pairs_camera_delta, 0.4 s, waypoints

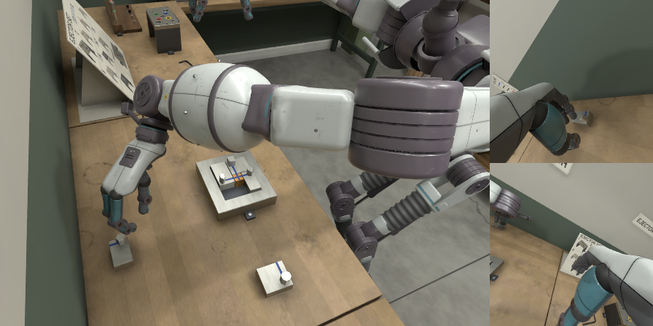R -60 -408 889, -7 69 72, -98 9 -18, 119, tips 21 -14 152, 30 130 154, 6 130 155. L -236 111 696, 0 82 57, 43 -52 74, 31, tips 22 -33 153, 33 -84 155, 9 -84 154. Base. Camera 1559, 7 -69 -72

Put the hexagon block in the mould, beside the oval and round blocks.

R: position x=+0 y=-1 z=+0 thumb thumb_x=+0 thumb_y=+0 thumb_z=+0 | L: position x=-29 y=+21 z=-18 rotation rx=-2.4 ry=+5.2 rz=+7.0 grip=+3 thumb thumb_x=+0 thumb_y=+2 thumb_z=+0 index index_x=+0 index_y=-1 index_z=+1 middle middle_x=+0 middle_y=-1 middle_z=+1 | base forward=+0 left=+0 turn_left=+0.0
